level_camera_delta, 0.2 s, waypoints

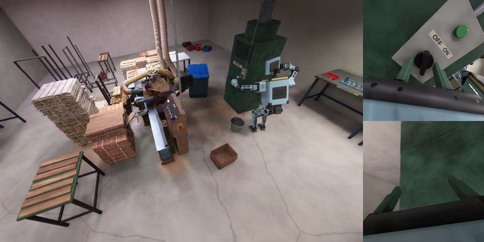R 1654 1312 2451, -6 79 61, -99 1 -11, 110. L 1119 1441 2607, 95 -1 32, 25 -57 -78, 45. Base. Camera 1660, -6 71 70, 100 8 0

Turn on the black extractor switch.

R500500500501499500500 L499500500500500500460 B500500500
